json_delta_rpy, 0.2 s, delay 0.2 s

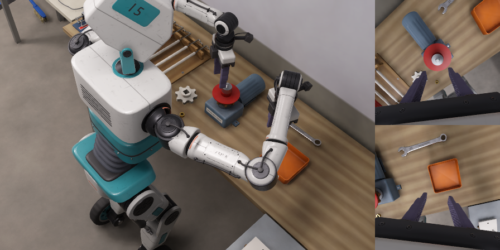R 388 -400 193, 0 0 -100, -35 -94 0, 61. L 397 -108 218, -1 0 -100, -46 -89 0, 62. Base. Camera -497 -899 1495, 41 44 -80, 75 -66 2

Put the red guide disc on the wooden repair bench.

{"left": {"position": {"x": 1.6, "y": -1.9, "z": -26.8}, "rotation": {"roll": -0.1, "pitch": 0.2, "yaw": -0.4}}}
